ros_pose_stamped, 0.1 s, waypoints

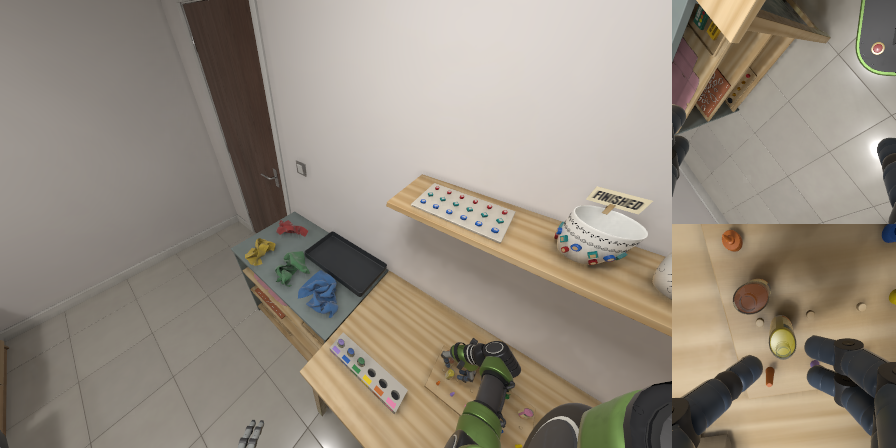R 389 -463 877, -3 -3 -100, -72 -70 5, 29, tips 0 -24 146, 12 23 146, -12 23 146. L 166 212 1011, 48 -5 -88, -87 8 -48, 126, tips 0 75 145, 12 -74 147, -12 -74 147. Base. Camera 115 -4 1845, 76 -3 -65, -4 -100 0
right_pose: {position: {x: 0.3888, y: -0.4633, z: 0.8774}, orientation: {x: 0.921, y: -0.390, z: -0.010, w: 0.020}}
right_gripper: {position: 0.0292}
right_thumb: {thumb_x: 0.0000, thumb_y: -0.0236, thumb_z: 0.1456}
right_index: {index_x: 0.0115, index_y: 0.0225, index_z: 0.1465}
right_middle: {middle_x: -0.0115, middle_y: 0.0230, middle_z: 0.1464}
left_pose: {position: {x: 0.1661, y: 0.2116, z: 1.0114}, orientation: {x: -0.653, y: 0.715, z: -0.184, w: 0.167}}
left_gripper: {position: 0.1261}
left_thumb: {thumb_x: 0.0000, thumb_y: 0.0752, thumb_z: 0.1454}
left_index: {index_x: 0.0115, index_y: -0.0741, index_z: 0.1465}
left_middle: {middle_x: -0.0115, middle_y: -0.0741, middle_z: 0.1465}
base: {forward: 0.0000, left: 0.0000, turn_left: 0.000}

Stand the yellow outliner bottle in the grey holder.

right_pose: {position: {x: 0.3902, y: -0.4628, z: 0.8609}, orientation: {x: 0.921, y: -0.388, z: -0.008, w: 0.020}}
right_thumb: {thumb_x: 0.0000, thumb_y: -0.0235, thumb_z: 0.1456}
right_index: {index_x: 0.0115, index_y: 0.0218, index_z: 0.1464}
right_middle: {middle_x: -0.0115, middle_y: 0.0223, middle_z: 0.1463}
left_pose: {position: {x: 0.1662, y: 0.2116, z: 1.0114}, orientation: {x: -0.654, y: 0.715, z: -0.184, w: 0.166}}
